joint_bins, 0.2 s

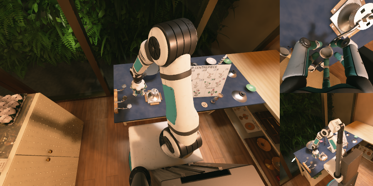R joints -17 29 121 -7 29 -151, 490 117 141, 3 -5 -100, -99 10 -4, 49, tips 0 -32 146, 30 -10 146, 19 27 146, -19 26 146, -29 -10 146. Torso joints 745. Base. Camera 10 178 896, 52 -8 -85, -14 -99 0

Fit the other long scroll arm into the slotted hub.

128 128 128 128 128 128 84 128 128 128 128 128 128 128 128 128 129 127 128 128 128 128 128 128 128 128
